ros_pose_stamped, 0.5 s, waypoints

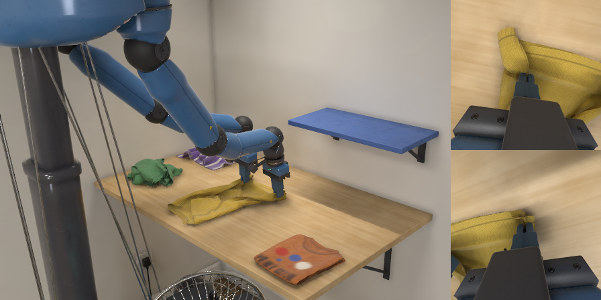R 627 -145 25, 14 0 -99, -14 -99 -2, 4. L 615 16 38, 12 9 -99, 1 -100 -9, 2. Base. Camera -616 -1298 815, 61 71 -34, 75 -66 -4
right_pose: {position: {x: 0.6266, y: -0.1449, z: 0.0255}, orientation: {x: -0.995, y: 0.068, z: -0.069, w: 0.005}}
right_gripper: {position: 0.0038}
left_pose: {position: {x: 0.6153, y: 0.0162, z: 0.0380}, orientation: {x: -0.997, y: 0.000, z: -0.058, w: 0.047}}
left_gripper: {position: 0.0022}
base: {forward: 0.0000, left: 0.0000, turn_left: 0.000}

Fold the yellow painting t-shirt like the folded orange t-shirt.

right_pose: {position: {x: 0.6265, y: -0.1448, z: 0.0256}, orientation: {x: -0.995, y: 0.068, z: -0.069, w: 0.005}}
right_gripper: {position: 0.0006}
left_pose: {position: {x: 0.6167, y: 0.0104, z: 0.0317}, orientation: {x: -0.996, y: 0.000, z: -0.062, w: 0.060}}
left_gripper: {position: 0.0000}
